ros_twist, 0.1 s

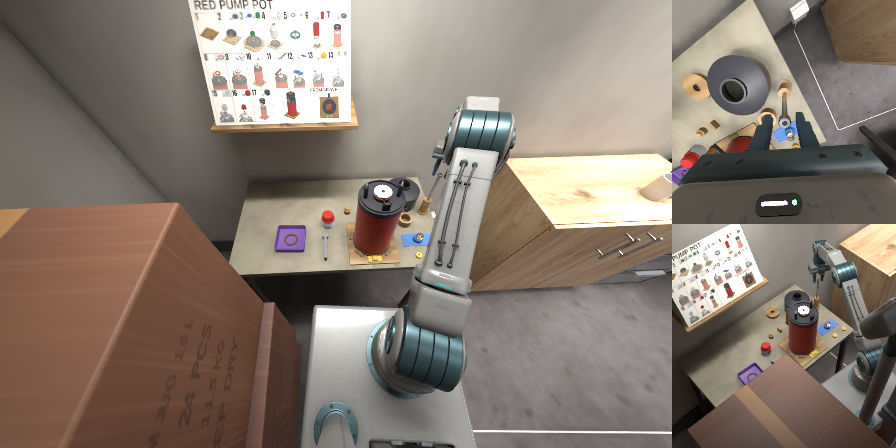R 670 -222 928, -1 0 -100, -34 -94 0, 33. Base. Head 2 54. Camera -4 153 1512, 58 2 -81, 4 -100 0

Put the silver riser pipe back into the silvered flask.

twist: {linear: {x: -0.001, y: 0.005, z: 0.002}, angular: {x: 0.00, y: 0.00, z: 0.00}}
gripper: {position: 0.009}
cmd_vel: {linear: {x: 0.000, y: 0.000}, angular: {z: 0.00}}
head: {pan: 0.00, tilt: 0.00}
